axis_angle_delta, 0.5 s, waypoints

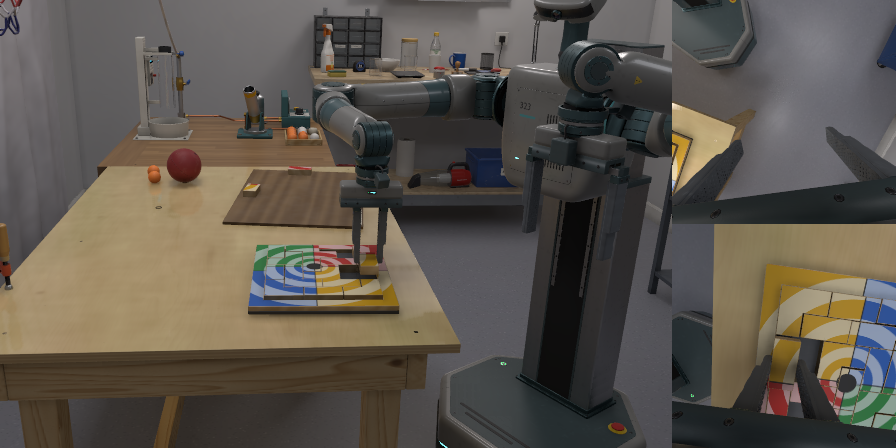R 607 -49 65, 0 0 -100, 84 -54 0, 38. L 603 427 258, 0 0 -100, 0 100 0, 128. Base. Camera 1484 1032 620, -56 -76 -33, -81 58 2

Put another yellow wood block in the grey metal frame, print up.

right position: 0.0 0.1 -0.6; rotation: 0.31 -0.65 0.69 0.3; gripper: 2.6
left position: 0.0 0.0 0.0; rotation: 0.33 -0.79 -0.51 0.1
base: 0.0 0.1 0.1
